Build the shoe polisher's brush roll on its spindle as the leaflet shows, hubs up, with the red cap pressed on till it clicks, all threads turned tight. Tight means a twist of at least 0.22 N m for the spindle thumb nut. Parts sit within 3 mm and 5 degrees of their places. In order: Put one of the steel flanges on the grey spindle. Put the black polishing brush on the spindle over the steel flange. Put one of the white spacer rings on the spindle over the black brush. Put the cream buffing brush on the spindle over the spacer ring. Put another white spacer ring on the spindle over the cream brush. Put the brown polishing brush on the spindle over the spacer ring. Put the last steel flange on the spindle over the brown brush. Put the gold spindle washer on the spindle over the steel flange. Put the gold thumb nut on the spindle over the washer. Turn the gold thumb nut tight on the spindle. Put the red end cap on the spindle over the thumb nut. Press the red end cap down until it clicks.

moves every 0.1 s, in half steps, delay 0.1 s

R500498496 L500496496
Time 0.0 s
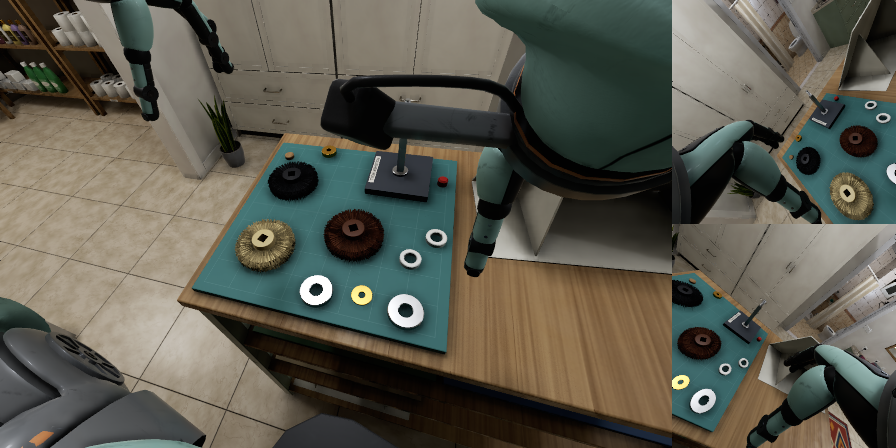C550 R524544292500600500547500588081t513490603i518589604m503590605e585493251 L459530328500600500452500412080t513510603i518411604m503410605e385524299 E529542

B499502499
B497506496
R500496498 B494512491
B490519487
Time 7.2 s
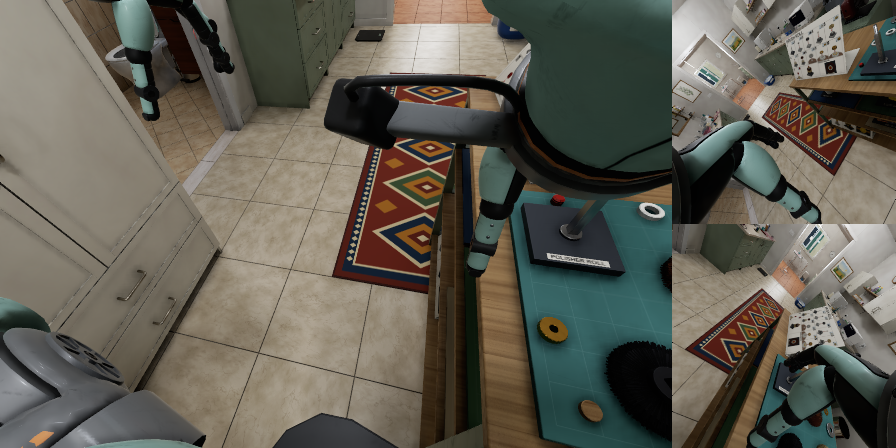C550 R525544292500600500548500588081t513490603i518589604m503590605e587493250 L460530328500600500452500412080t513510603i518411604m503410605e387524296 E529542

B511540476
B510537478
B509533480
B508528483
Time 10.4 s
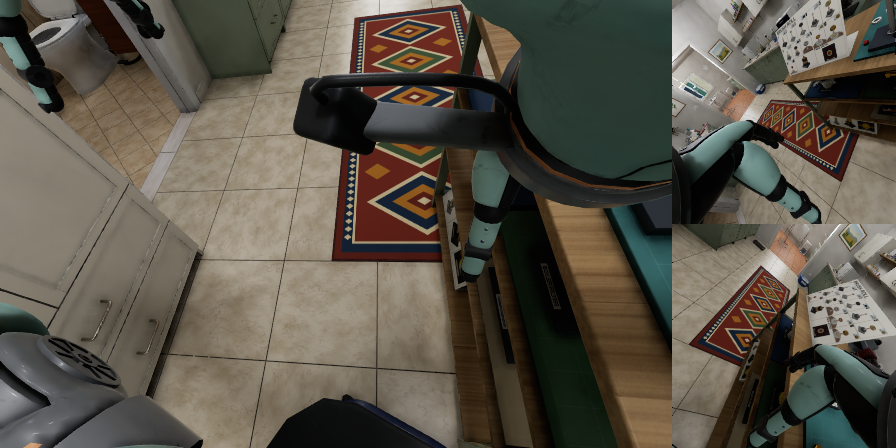C556 R519547285495599489544512589081t513490603i518589604m503590605e582492250 L449523311500600500456500410080t513510603i518411604m503410605e380524290 E527541

E398454
E374443
E361437
E361437
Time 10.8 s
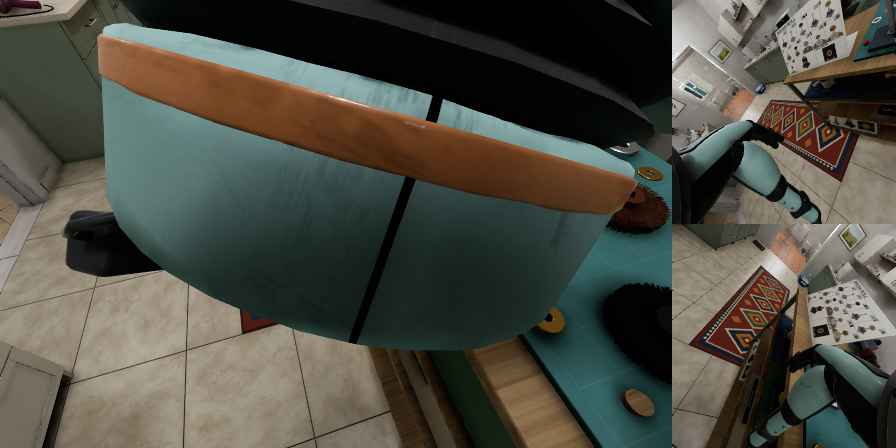C547 R494550286500599488503512599081t513490603i518589604m503590605e567495280 L420525281500600500497500400080t513510603i518411604m503410605e366527233 E502529

E374443
E399454
E433470
hold
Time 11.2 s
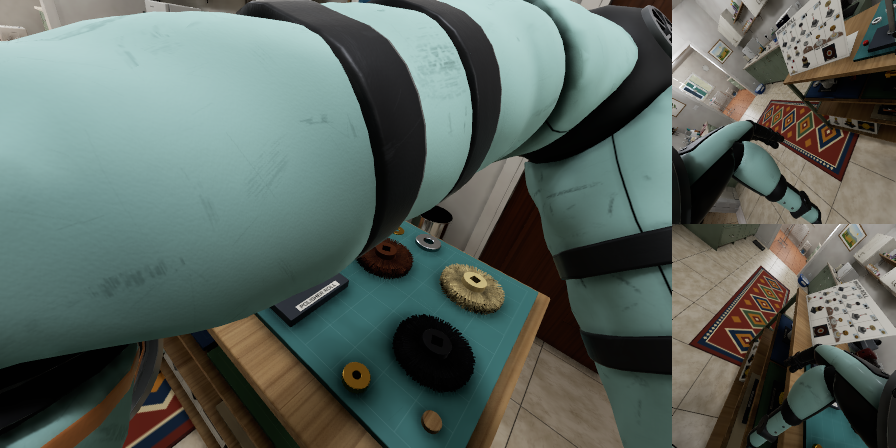C531 R468556274505599490455512588081t513490603i518589604m503590605e534501304 L406531233500600500546500411080t513510603i518411604m503410605e382532165 E471516

hold
hold
hold
hold
hold
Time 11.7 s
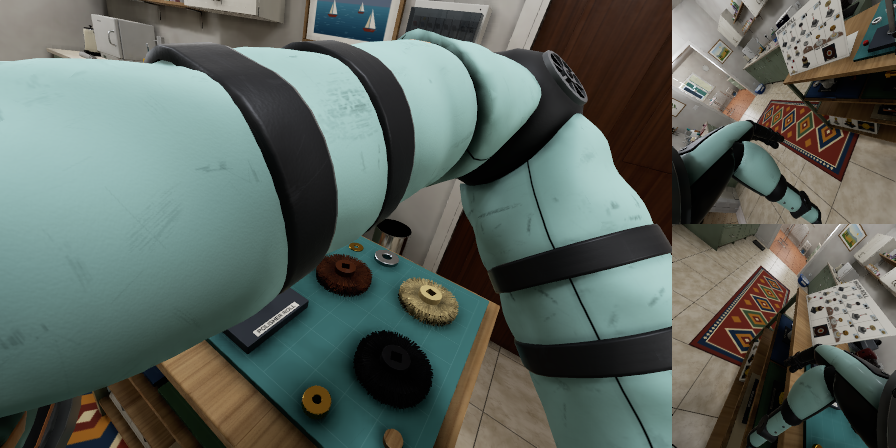C528 R465557271506599490448512584081t513490603i518589604m503590605e528502307 L406532226500600500553500415080t513510603i518411604m503410605e387534156 E467514

hold
B495500500
B483500500
B472500500
B471500500
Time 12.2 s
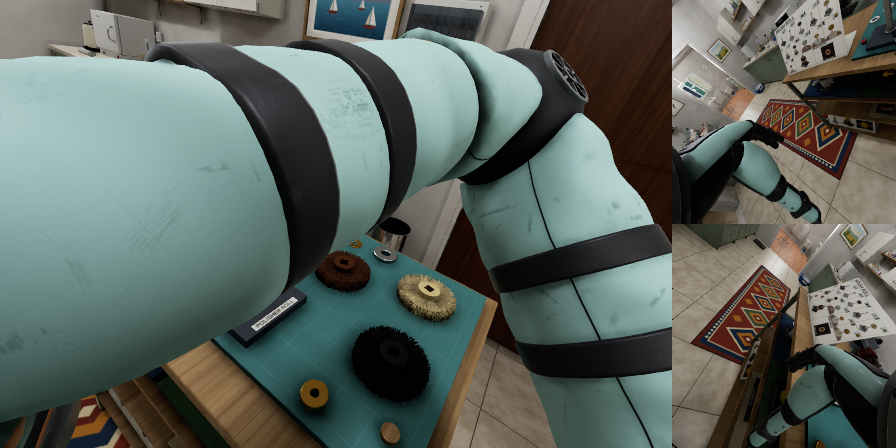C529 R465557271507599490448512585081t513490603i518589604m503590605e529501306 L406532225500600500552500415080t513510603i518411604m503410605e387533155 E467514

B481501500
L498500506
hold
hold
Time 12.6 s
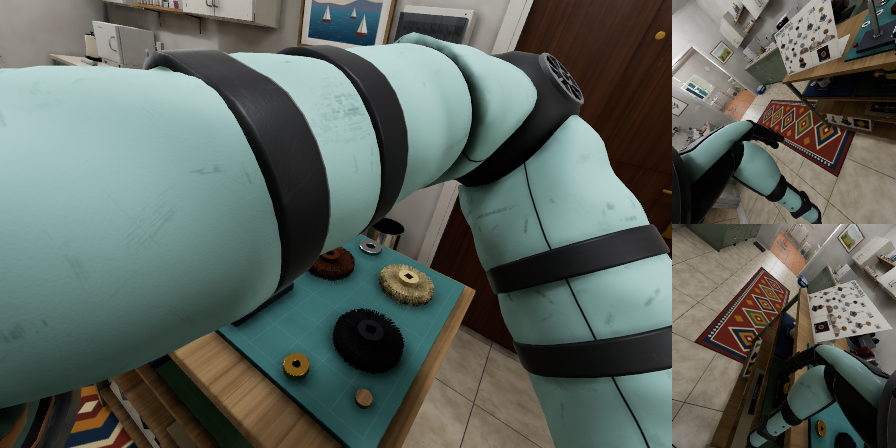C528 R464557272506599491448511584081t513490603i518589604m503590605e527502309 L405532226500600501553501415080t513510603i518411604m503410605e386534158 E467514

hold
hold
hold
hold
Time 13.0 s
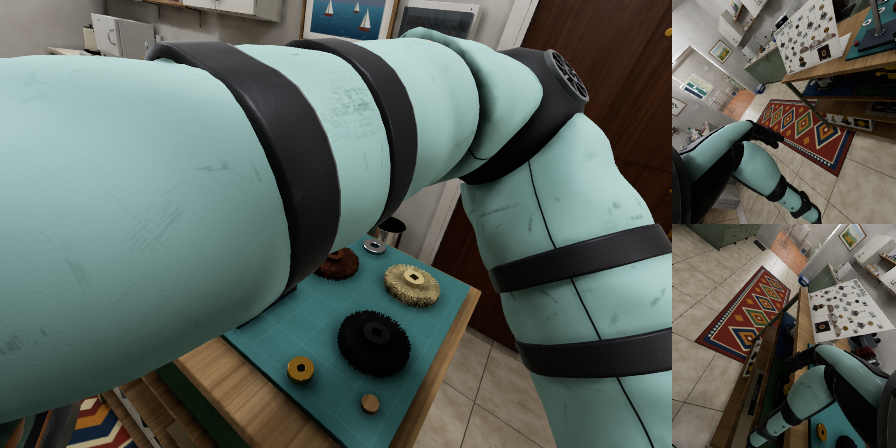C528 R465556271506599490448511584081t513490603i518589604m503590605e528502307 L406531225500600501553501415080t513510603i518411604m503410605e387534156 E467514

hold
hold
hold
Rm500499500
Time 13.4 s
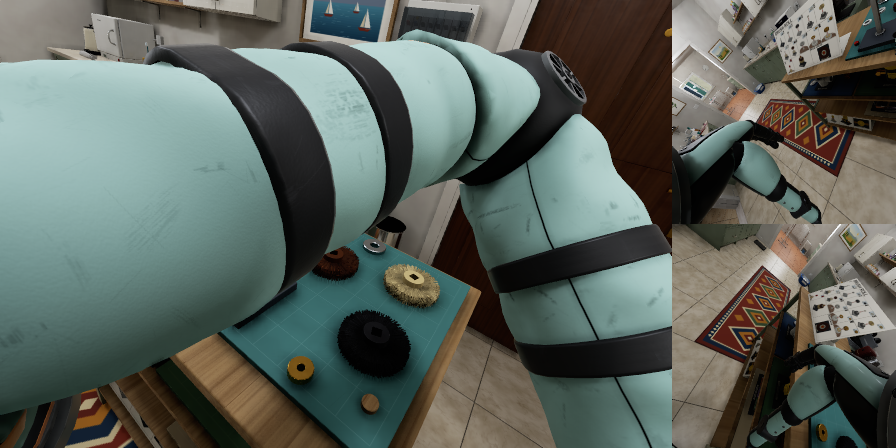C528 R464557271506599490448512584081t513490603i518589604m503590605e529502306 L405532226500600500553500415080t513510603i518411604m503410605e387533156 E467514

Ri498500500m500484499
Ri496500500m500463488
Ri496500500m501453468
Ri497500500m502465463
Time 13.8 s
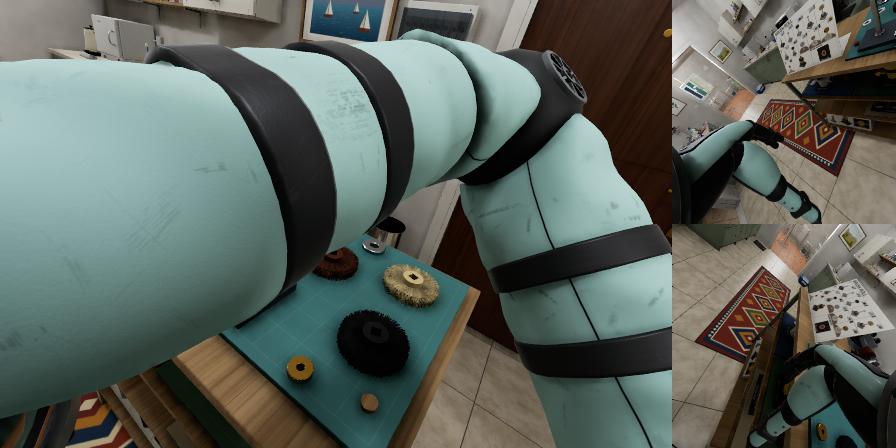C528 R464557271506599490448512584073t513490603i515589604m503562599e528502307 L405532226500600500553500415080t513510603i518411604m503410605e387534156 E467514

hold
hold
Rm500498494
Rm500500495
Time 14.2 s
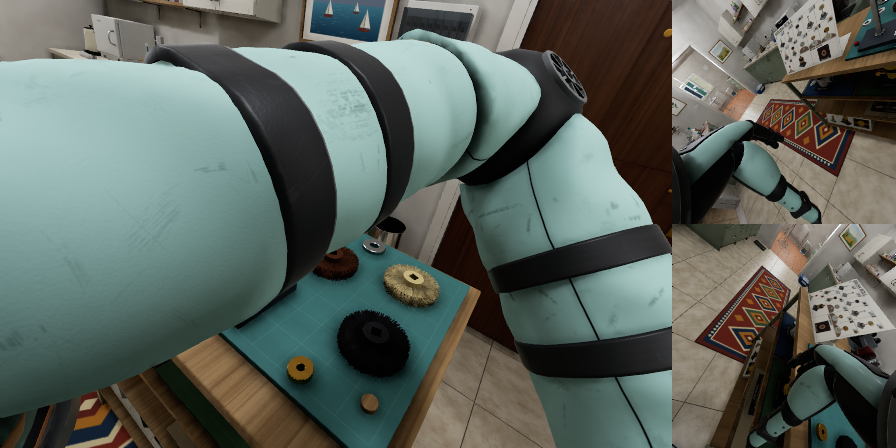C528 R464557271506599490448512584061t513490603i513589604m505537566e528502307 L405532226500600500553500415080t513510603i518411604m503410605e387534156 E467514

Rt500506501i500495501m500500497
Rt500511501i500489501
Rt500509502i500492502m500500499
Rt500518502i500482502m500500498
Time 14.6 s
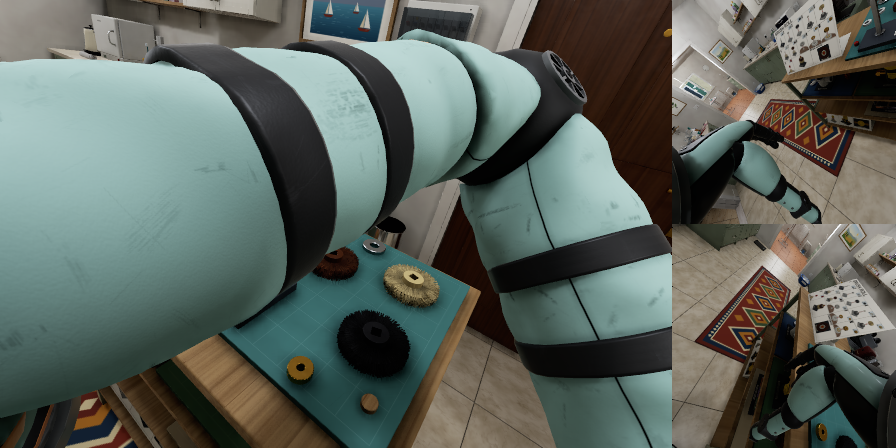C528 R464557271506599490448512584049t513497605i513581605m505536563e528502307 L405532226500600500553500415080t513510603i518411604m503410605e387534156 E467514

Rt500501500i500499500m500501500
Rt500510500i500489500m500500499
Rt500493499i500507499m500500501
Rt500503500i500497500
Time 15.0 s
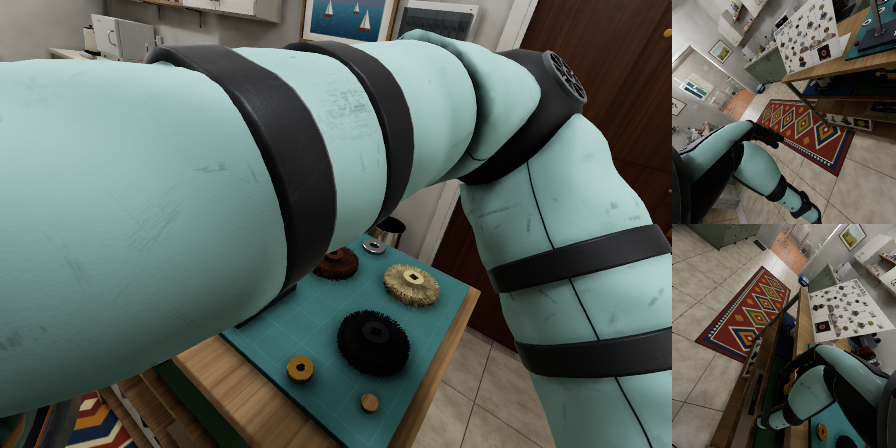C528 R464557271506599490448512584035t513506606i513571606m505537562e528502307 L405532226500600500553500415080t513510603i518411604m503410605e387534156 E467514

Rt500494499i500507499
R506496498
R506494498
hold
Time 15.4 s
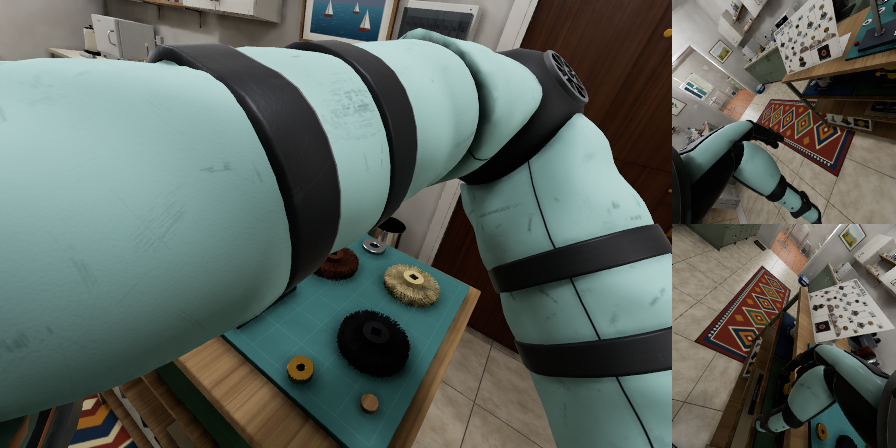C528 R465556271506599490448512584043t513502605i513577606m505537562e528502307 L405532226500600500553500415080t513510603i518411604m503410605e387534156 E467514

hold
hold
R502502510
R503508522
R503510526
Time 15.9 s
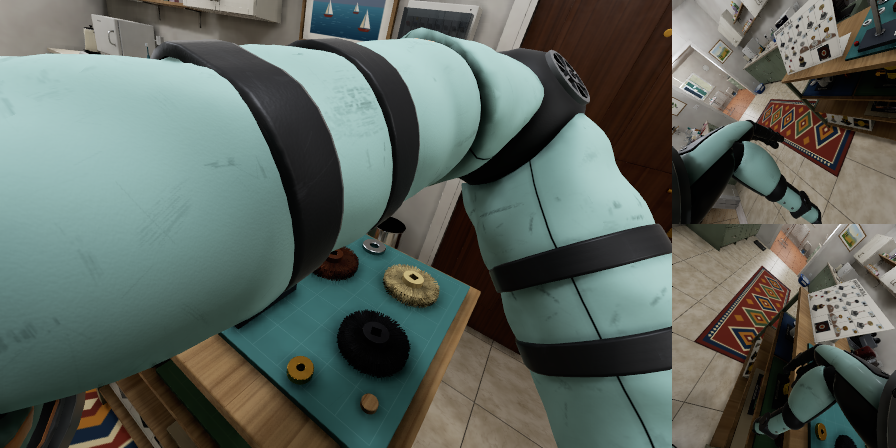C528 R465557272506599490448512584045t513500605i513578606m505537562e529502307 L405532226500600500553500415080t513510603i518411604m503410605e387534156 E467514

R501510526500502502500
R501510528
R503508528
R507508528
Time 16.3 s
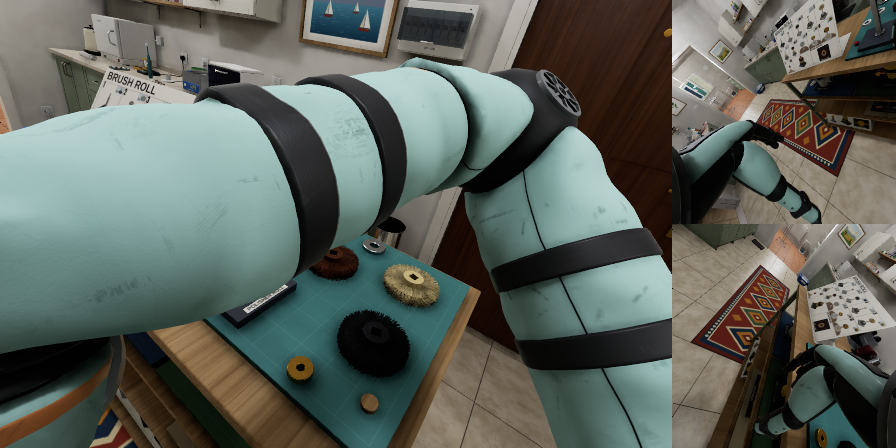C528 R464559278506599490448512585045t513500605i513578606m505537562e532504310 L405532226500600500553500415080t513510603i518411604m503410605e387534156 E467514

R509508530500502502500
R516508539
R524510553502504502500
R537510570502506504500
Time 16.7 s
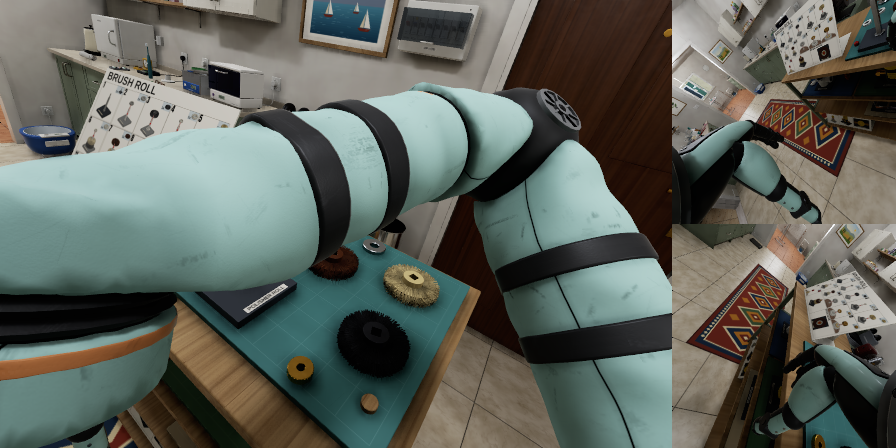C528 R466562286505599490449511585045t513500605i513578606m505537562e537507313 L405532226500600500553500415080t513510603i518411604m503410605e387534156 E467514

R548510582500506506500
R556510588500508506500
R560508587500508506500
R564508585502510506500
